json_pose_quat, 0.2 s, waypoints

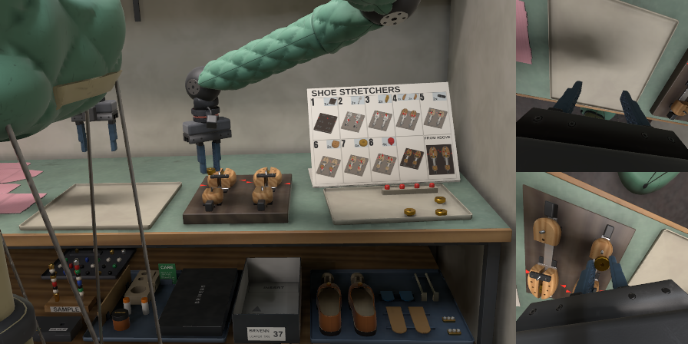R 655 12 126, 0 0 -100, -77 64 0, 26. L 626 326 173, 0 0 -100, 30 -95 0, 70. Base. Camera -509 -623 507, 88 38 -29, 38 -92 -5
{"right": {"position": [0.655, 0.012, 0.126], "rotation": [0.001, 0.425, -0.905, -0.001], "gripper": 0.026}, "left": {"position": [0.626, 0.326, 0.173], "rotation": [0.001, 0.988, 0.151, -0.001], "gripper": 0.070}, "base": [0.000, 0.000, 0.000]}

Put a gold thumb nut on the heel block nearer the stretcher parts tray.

{"right": {"position": [0.655, 0.012, 0.108], "rotation": [0.001, 0.424, -0.905, -0.001], "gripper": 0.000}}
